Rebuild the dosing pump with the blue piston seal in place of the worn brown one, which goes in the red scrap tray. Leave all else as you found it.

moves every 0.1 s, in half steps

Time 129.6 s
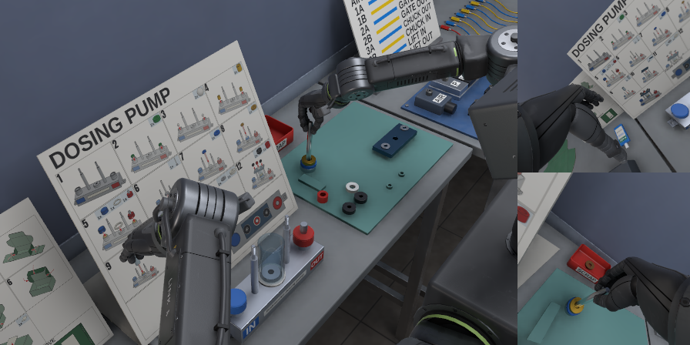C541 R523698519497600503434496575004t513529605i520546605m505547605r492534555l482533549e614640493 L464656383500600500576500436081t513510603i518411604m503410605r489410602l476412586e488627294

Rm500495498l501500498
Rr500500498l500500498
Rr500500498l500500498
Rt501509497r500500498l500500498
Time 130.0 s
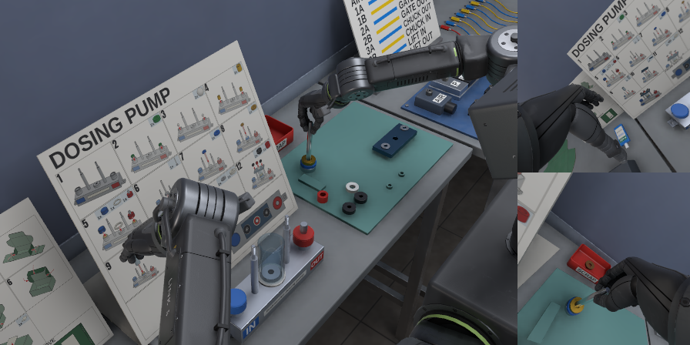C541 R523698519497600503434496575004t513530604i520546605m505547605r492533552l482533546e614640493 L464656383500600500576500436081t513510603i518411604m503410605r489410602l476412586e488627294

Rr500500498
Rt500509497m500494498r500500498l500501498
Rr500500498
Rr500501498
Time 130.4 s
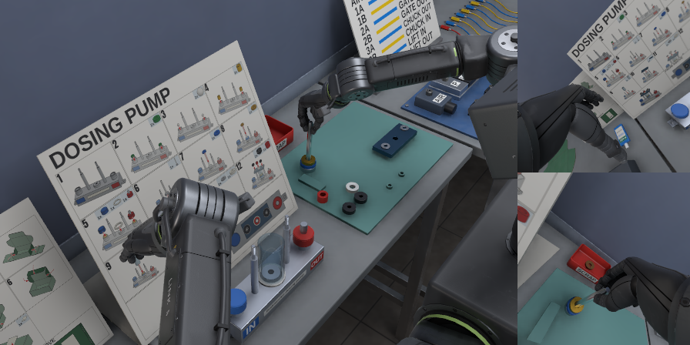C541 R523698519497600503434496575004t513530604i520546605m505547606r492533550l482533544e614640493 L464656383500600500576500436081t513510603i518411604m503410605r489410602l476412586e488627294

R502496498t500510497m500494497l500501499
R502490498r500501499
R501480496r500501499
R500466490500498500500t500511496i499495498l500501499
